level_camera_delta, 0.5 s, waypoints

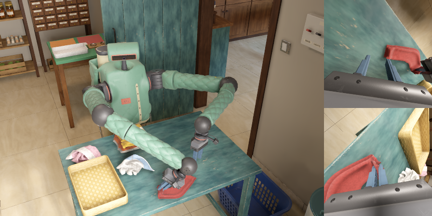R -13 1242 1179, -64 77 4, -77 -64 5, 6. L 183 1184 1345, -10 98 -14, -59 -17 -79, 44. Base. Camera 1282, 0 54 84, 100 1 0

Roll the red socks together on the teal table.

R509507500501499520494 L500500500500500500499 B500500500
